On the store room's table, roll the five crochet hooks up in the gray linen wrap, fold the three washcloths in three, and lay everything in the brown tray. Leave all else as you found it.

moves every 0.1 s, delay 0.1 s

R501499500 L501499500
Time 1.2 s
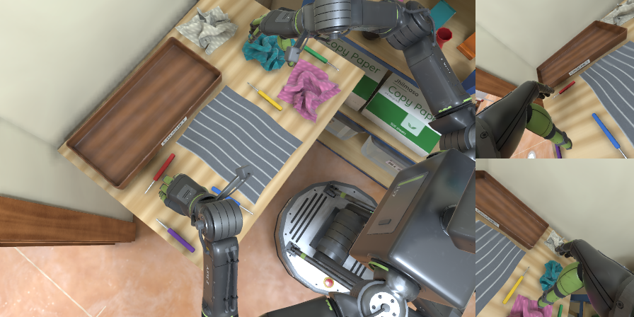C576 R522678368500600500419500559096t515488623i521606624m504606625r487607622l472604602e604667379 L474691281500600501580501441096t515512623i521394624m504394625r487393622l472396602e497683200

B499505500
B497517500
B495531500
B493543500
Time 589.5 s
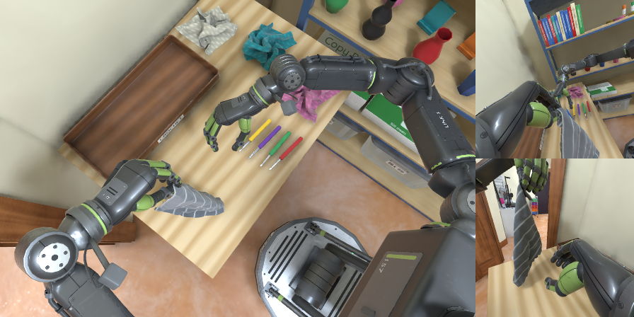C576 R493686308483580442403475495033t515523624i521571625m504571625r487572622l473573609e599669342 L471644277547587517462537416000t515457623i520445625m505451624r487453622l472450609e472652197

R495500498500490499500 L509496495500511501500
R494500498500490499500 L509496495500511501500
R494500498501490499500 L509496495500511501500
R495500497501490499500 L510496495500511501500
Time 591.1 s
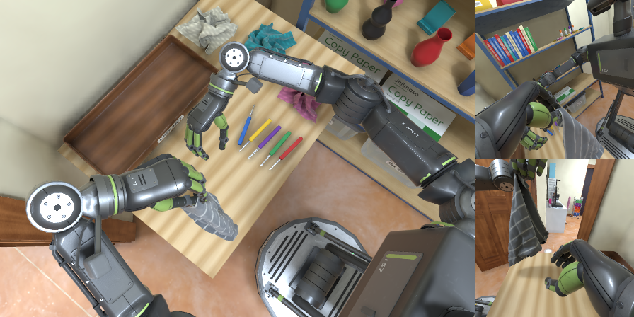C576 R486688306515580442417479449033t515523624i521571625m504571625r487572622l473573609e569666330 L483640271545589492422534448000t515457623i520445625m505451624r487453622l472450609e477640210

L502499499
hold
hold
L501500498
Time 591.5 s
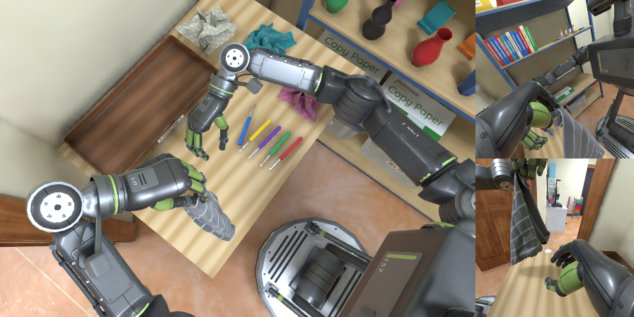C576 R486688306515580442417479449033t515523624i521571625m504571625r487572622l473573609e569666330 L483640271545589492422534448000t515457623i520445625m505451624r487453622l472450609e477640210

hold
L501499498
hold
hold
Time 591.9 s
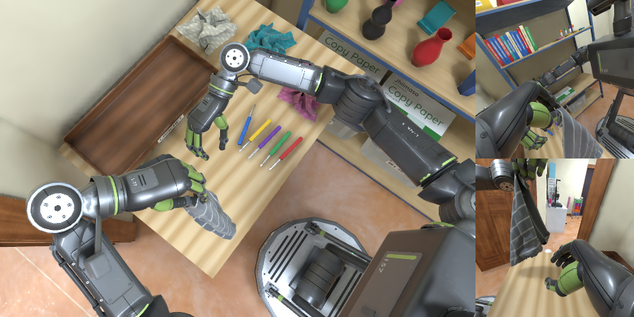C576 R486688306515580442417479449033t515523624i521571625m504571625r487572622l473573609e569666330 L483640271545589492422534447000t515457623i520445625m505451624r487453622l472450609e477641209

hold
hold
hold
hold
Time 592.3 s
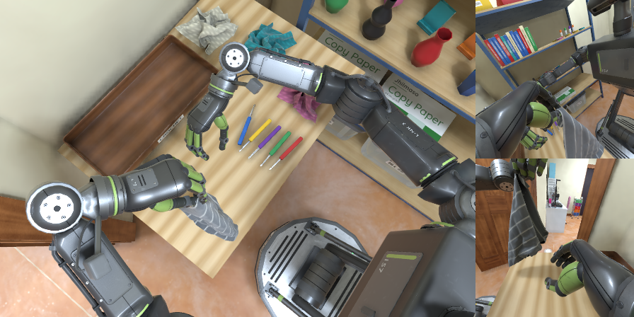C576 R486688306515580442417479449033t515523624i521571625m504571625r487572622l473573609e569666330 L483640271545589492422534447000t515457623i520445625m505451624r487453622l472450609e477641209

hold
hold
hold
hold
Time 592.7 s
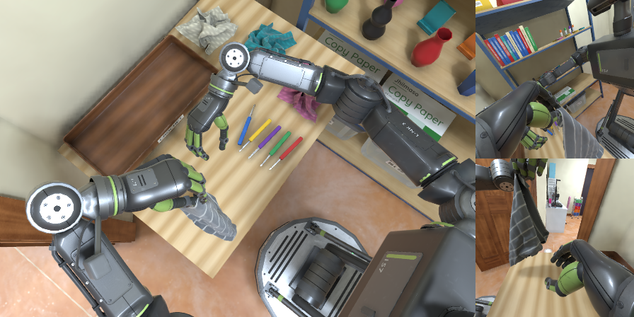C576 R486688306515580442417479449033t515523624i521571625m504571625r487572622l473573609e569666330 L483640271545589492422534447000t515457623i520445625m505451624r487453622l472450609e477641209

hold
hold
hold
hold
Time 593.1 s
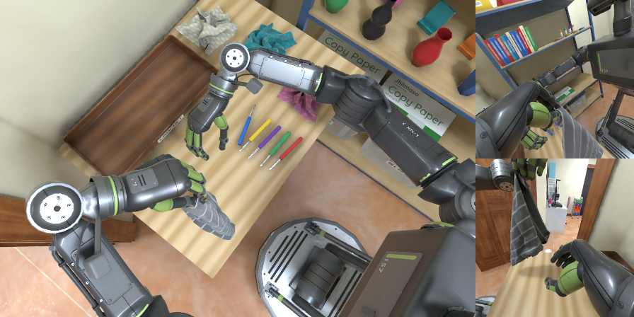C576 R486688306515580442417479449033t515523624i521571625m504571625r487572622l473573609e569666330 L483640271545589492422534447000t515457623i520445625m505451624r487453622l472450609e477641209

hold
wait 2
R498499496501499500500t500499500m500501500r500501500l500501500
R495499492t500498500i500501500m500502500r500502500l500502500
R493498488501498501500
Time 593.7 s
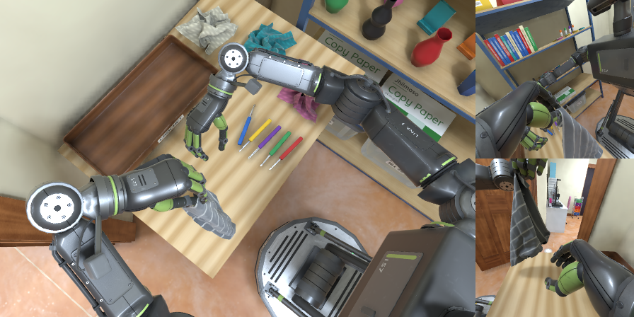C576 R485688305516580442417479448033t515523624i521571625m504571625r487572622l473574609e569666329 L483640271545589492422534447000t515457623i520445625m505451624r487453622l472450609e477641209

R492498486500497501500t500497500i500502500m500502500r500502500l500502500
R491499484500496501500i500502500
R490499483501496502500t500497500i500503500m500502500r500502500l500502500
R489499482501496502500i500502500
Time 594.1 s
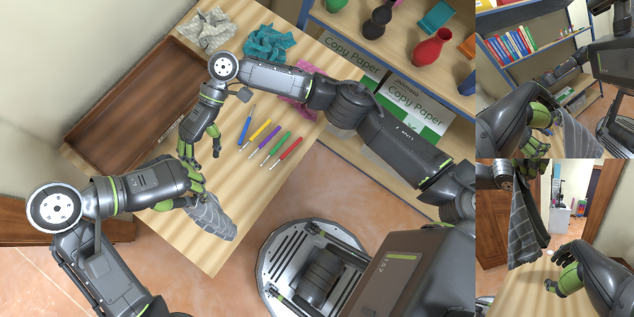C576 R481688299517581443420478444038t515520624i521573625m504574625r487574622l473576609e564665326 L483640271545589492422534447000t515457623i520445625m505451624r487453622l472450609e477641209

R489498482500496502500i500502500m500502500r500502500l500502500
R489498482500496501500
R489498483501497501500t500498500i500502500m500502500r500502500l500502500
R490499484501497502500i500501500
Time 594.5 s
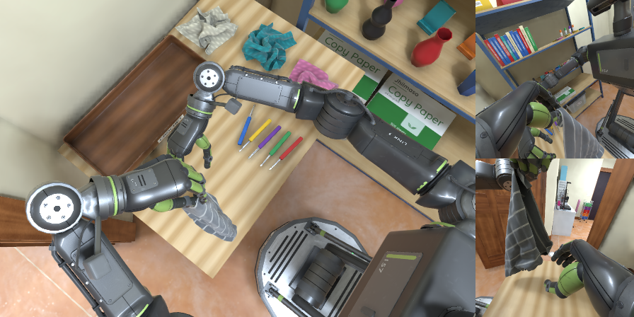C576 R475688291519581445424477439042t515518624i521576625m504576625r487577622l473578609e555663318 L483640271545589492422534448000t515457623i520445625m505451624r487453622l472450609e477641209

R492499485501497502500i500501500
R494499488500497501500l500501500
R496499491500498501500
R498499494
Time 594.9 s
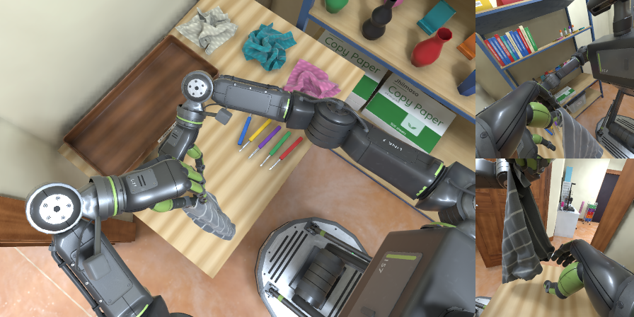C576 R472688286520582446427476436045t515517624i521577625m504577625r487577622l473580609e550662313 L483640271545589492422534448000t515457623i520445625m505451624r487453622l472450609e477641209

hold
R502498499
hold
hold
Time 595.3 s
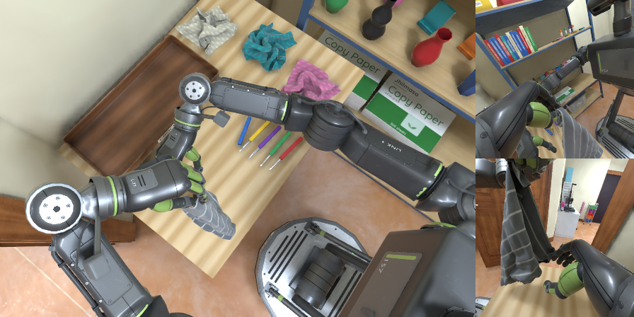C576 R471688286519582447427475436045t515517624i521577625m504577625r487577622l473580609e550662312 L483640271545589492422535448000t515457623i520445625m505451624r487453622l472450609e477641209

R504500498
R506502496t500501500i500499500r500499500l500499500e505502506
R509503494m500499500
R510503493m501500500l500498500
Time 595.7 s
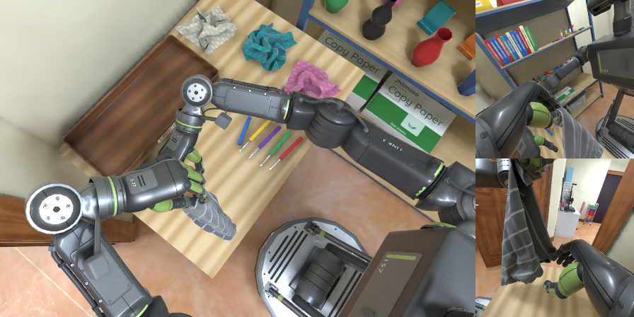C576 R472689285519582447427476436044t515517624i521576625m504577625r487577622l473579609e552662314 L483640271545589492422535447000t515457623i520445625m505451624r487453622l472450609e477641209

R511504492t500505500i500498500m500498500r500499500
R511504492t500500501i499500500m501500500r500499500
R510504492t500504500i500497500m500498500r500494500l500494500
R510504492t500499500i500499500m500500501r500498500l500498500
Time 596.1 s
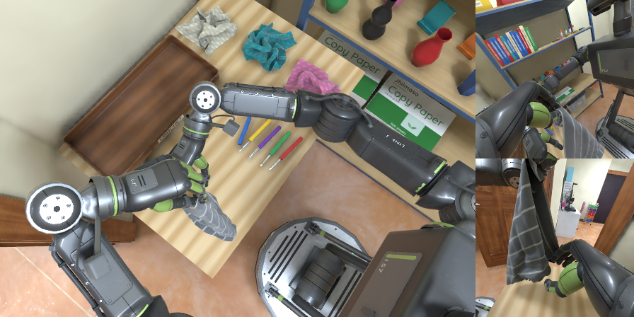C576 R477691281519582447427476436041t515519624i521575625m504576625r487575622l473577609e557667319 L483640271545589492422535447000t515457623i520445625m505451624r487453622l472450609e477641209

R509503494m500499500r501500500l499500500
R507502495r500502500l500503500
R504500497
hold
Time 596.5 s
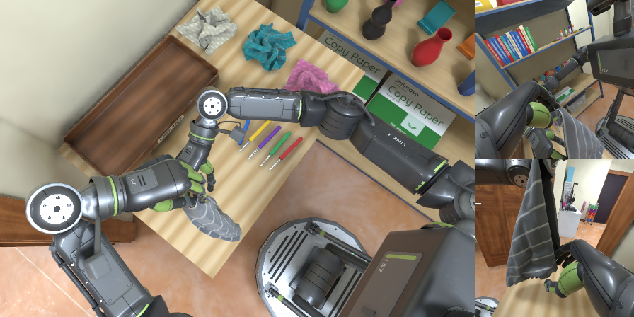C576 R479692279519582446427475436040t515519624i521574625m504575625r487575622l473577609e560669321 L483640271545589492422534447000t515457623i520445625m505451624r487453622l472450609e477641209

hold
Rr500496500l500496500
Rt500505500i500498500m500499500r500494500l500494500
Rt500503500m500497500r500498500l500498500
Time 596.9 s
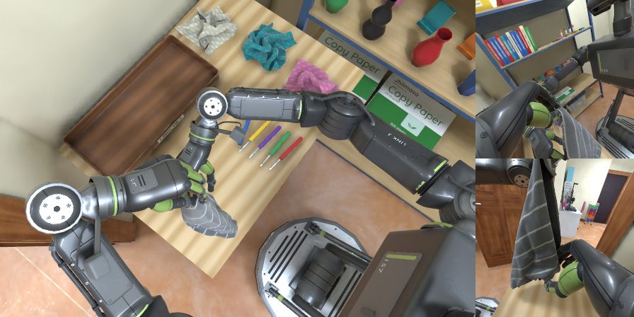C576 R479692279519582446427475436039t515520624i521574625m504575625r487571622l473574609e560669321 L483640271545589492422534447000t515457623i520445625m505451624r487453622l472450609e477641209

Rt500505500i500497500m500498500r500497500l500497500
Rt500499500i500499500m499500500r500501500l499500500
Rt500505500i500497500m500499500r500497500l500496500
Rt501510498i500495499m500497499r500497500
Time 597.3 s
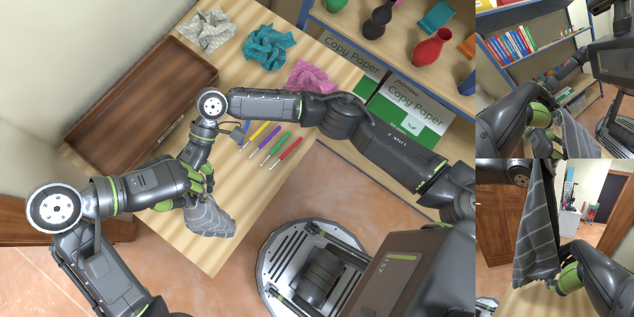C576 R479692279519582446427475436034t515523624i521571625m504573625r487570622l472572609e560669321 L483640271545589492422534448000t515457623i520445625m505451624r487453622l472450609e477641209

Rt501514497i500493499m500496499l500497500
Rt501512497i500493498m500495499r500497500l500497500
Ri500495499r500497500l500497500
Rt500504500i500496500m500497500r500497500l500497500
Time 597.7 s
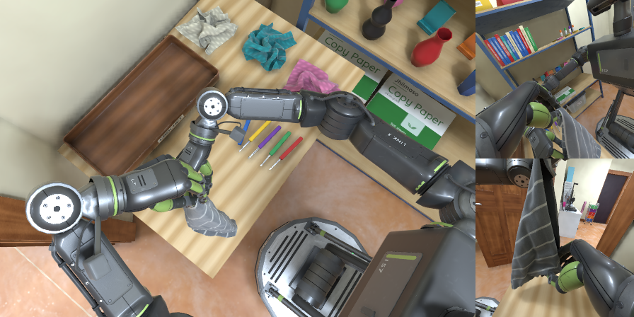C576 R479692279519582446427475436014t516536621i521564624m504568624r487566622l473568609e560669321 L483640271545589492422534448000t515457623i520445625m505451624r487453622l472450609e477641209

Rt500503500i500497500m500497500r500497500l500497500
Rt500503500i500497500m500497500r500497500l500497500
Rt500504499i500497499m500496500r500497500l500496500
Ri500497500r500497500
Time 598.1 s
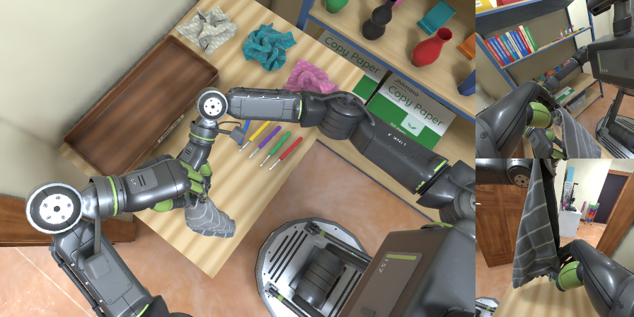C576 R479692279519582446427475436006t516541621i521559624m504564624r487562622l473564609e560669321 L483640271545589492422534447000t515457623i520445625m505451624r487453622l472450609e477641209

Ri500497500m500497500r500497500l500497500
Rt500502500l500498500
Rt500502500i500498500m500498500r500498500l500498500
Rt500503500i500498500m500498500r500498500l500498500
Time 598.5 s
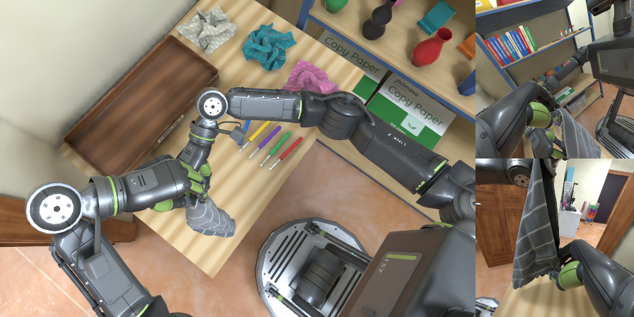C576 R479692279519582446427475436001t516543621i521557624m504561624r487559622l473561609e560669321 L483640271545589492422534447000t515457623i520445625m505451624r487453622l472450609e477641209

Rt500503499i500497499m500498500r500498500l500498500
Rt500504499i500496499m500498500r500497500l500498500
Rm500498500l500498500
hold
Rt500505499i499495499m500498500r500499500l500498500
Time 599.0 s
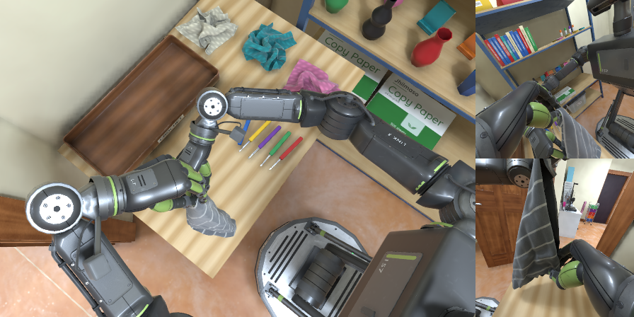C576 R479692279519582446427475436000t516543621i521557624m504558624r487556622l473558609e560669321 L483640271545589492422534447000t515457623i520445625m505451624r487453622l472450609e477641209

Rr500499500
hold
Rt500506498i500493498m500498499r500498500l500498500
hold
R502499500t500507498
R504498502501502500500m500499500r500499500 L501499498500497500500
R506496505501503501500m500499500 L500500496500494500500
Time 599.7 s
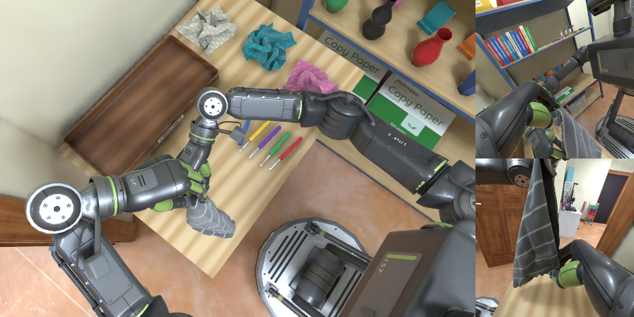C576 R480692279519582447427476437000t516544622i521557625m504556624r487553622l473555609e561669322 L483640271545589493423535446000t515457623i520445625m505451624r487453622l472450609e476641208

R508495508501505501500i499492497m500498500r500499500l500499500 L499500495500492500500
R509494509501506501500t501507497 L499500495500491500500
R511494511501506501500r500499500 L499500495500489500500
R512493512501507502500l500499500 L499500494500488500500
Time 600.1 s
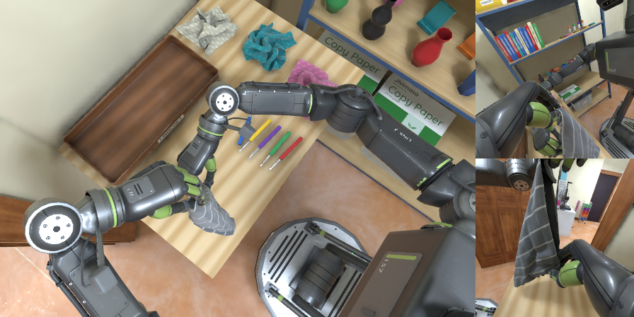C576 R483690284514584447422476442000t516544622i521557625m504554624r487552622l473554609e567670327 L482641269545589499431534436000t515457623i520445625m505451624r487453622l472450609e473645201

R513492512501508502500e522497516 L498500493500487500500
R514490512502509502500t501508497 L498500493500486500500
R514489512502510502500 L498501493500485500500
R515488513502510502500 L498502493500485500500e495505473
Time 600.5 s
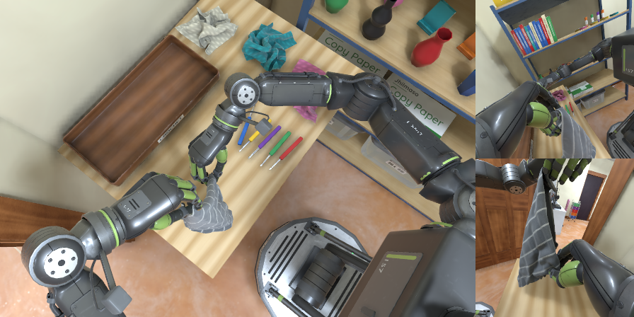C576 R488687289504585448416475452000t516544622i521557625m504554624r487552622l473553609e578669334 L480641267545589508445534423000t515457623i520445625m505451624r487453622l472450609e470649190

R515487513503511502500 L497501493501484500500
R515485512504512502500 L497501493501483500500
R516485510504513502500 L498502492500483500500
R516482509504514503500 L498502492500483500500
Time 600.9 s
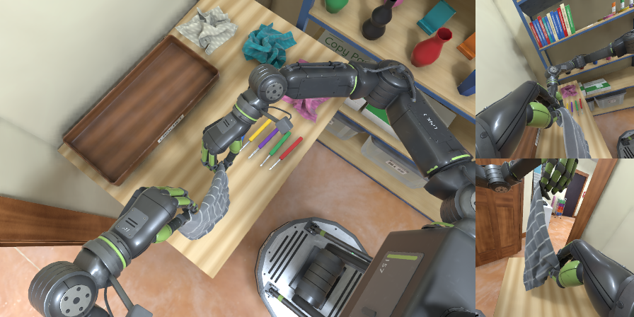C576 R493682294494587452410474464000t516544622i521557625m504554624r487552622l473553609e587666339 L479642265542589518463535414000t515457623i520445625m505451624r487453622l472450609e469650180

R515481507504514503500 L498503492500483500500
R513481504505514503500 L498503492500483500500
R513480502505514503500 L499503492500483500500
R513479500505514502500 L500503492500483501500
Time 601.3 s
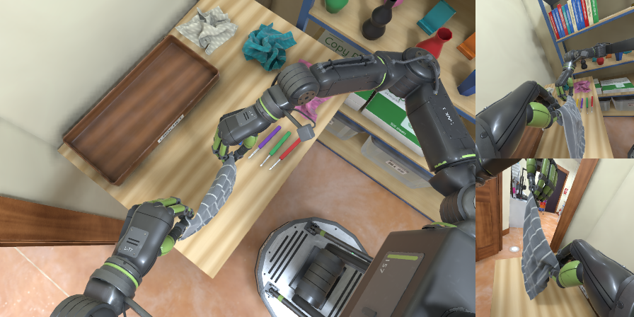C576 R498675297481590461406472482000t516544622i521557625m504554624r487552622l473553609e598660343 L477644262536589528486535407000t515457623i520445625m505451624r487453622l472450609e470652168

R513479499506514502500 L501503491500483501500
R513479497506513502500 L502504491500483501500e506495473
R513479497505512501500 L502504491500483501500
R512480496505512501500 L503504491500484501500
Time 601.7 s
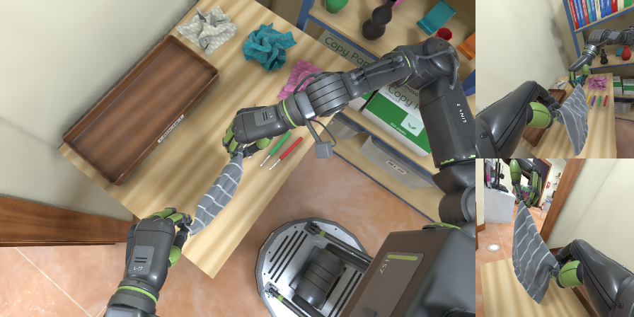C576 R503666297471592473405470499000t516544622i521557625m504554624r487552622l473553609e604653344 L477646259527590536509534407000t515457623i520445625m505451624r487453622l472450609e472652156

R511481496506512501500e500483500 L503504491500485501500
R510482495505511501500e498481499 L503504492500486501500
R510483495505509501500e496483498 L503504492500487501500
R509484495505508500500e494487499 L504503493500488501500
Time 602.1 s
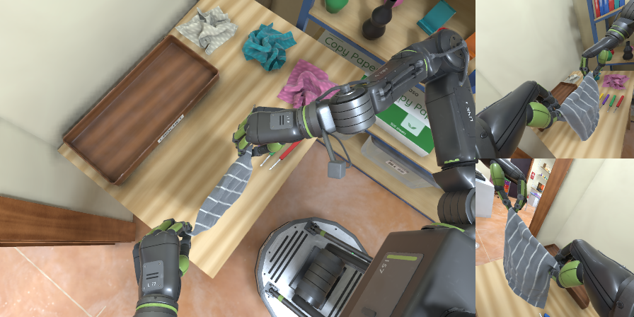C576 R507658296466593486406468513000t516544622i521557625m504554624r487552622l473553609e605646344 L477648255517590541529535411000t515457623i520445625m505451624r487453622l472450609e475650148

R508487495504507500500e493488498 L504504494499489500500
R507488495503507500500 L503503494499490500500
R506489495503506500500 L503503495500491501500
R505490496503505500500 L503501496500493501500
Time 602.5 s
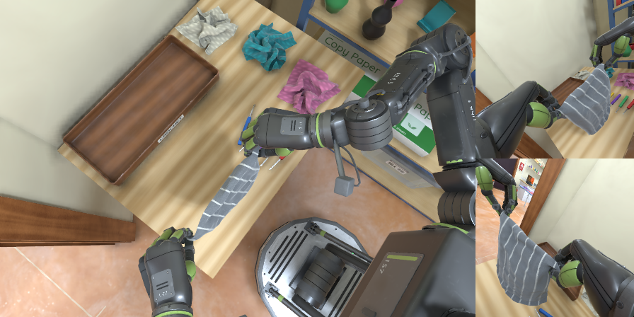C576 R510653295465593495408466521000t516544622i521557625m504554624r487552622l473553609e602641344 L478650253510590542543534416000t515457623i520445625m505451624r487453622l472450609e477649144

R504494498502503500500 L502500497
L502499499500499500500
L502499500
hold
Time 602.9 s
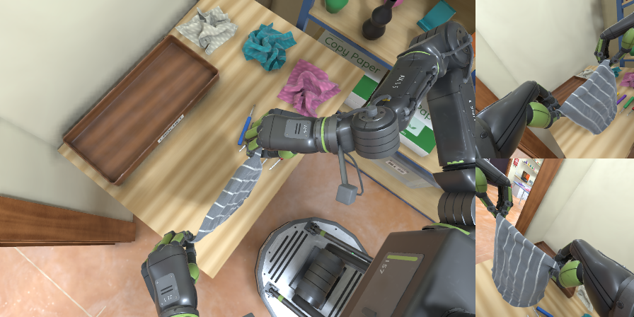C576 R511651294464593499409466524000t516544622i521557625m504554624r487552622l473553609e600638343 L478650252508590543547535419000t515457623i520445625m505451624r487453622l472450609e477649142

hold
hold
hold
hold
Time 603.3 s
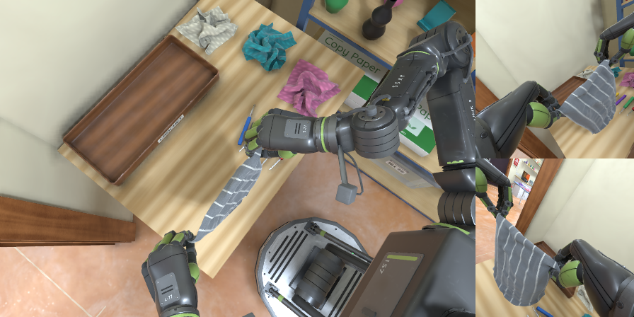C576 R511651294465593499409466524000t516544622i521557625m504554624r487552622l473553609e600638343 L479650252508590543547535419000t515457623i520445625m505451624r487453622l472450609e477649142

hold
L501499500
hold
hold
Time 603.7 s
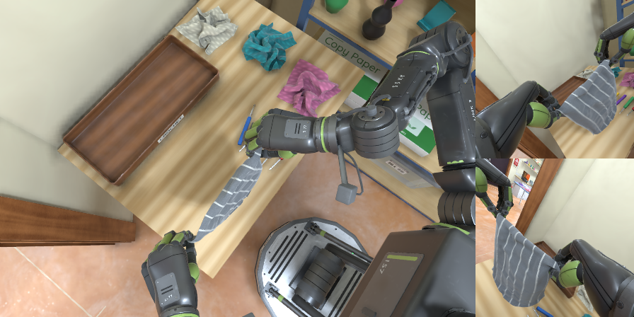C576 R510651294465593499409466523000t516544622i521557625m504554624r487552622l473553609e600638343 L478650252508590543547535419000t515457623i520445625m505451624r487453622l472450609e477649142

hold
hold
hold
hold
hold
